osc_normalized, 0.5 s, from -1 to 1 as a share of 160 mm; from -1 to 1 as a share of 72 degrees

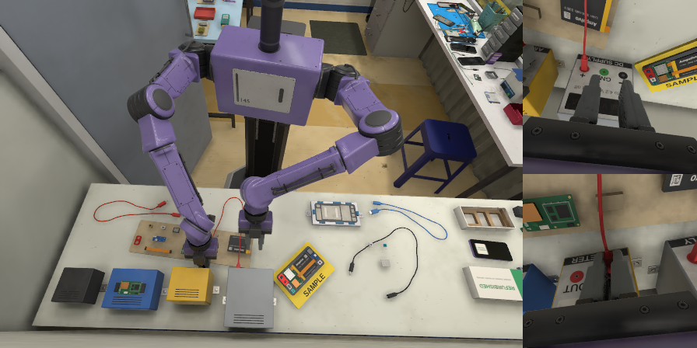R 641 -82 54, 31 5 -95, -16 99 0, 11. L 567 67 142, 40 7 -92, -17 99 0, 27. Base. Camera 786 97 931, -51 -6 -86, -19 98 4

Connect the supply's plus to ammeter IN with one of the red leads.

[0.042, 0.006, -0.001, 0.003, -0.004, 0.000, 1.00, 0.000, 0.000, 0.000, 0.000, 0.000, 0.000, 0.43, -0.002, 0.000, -0.001]
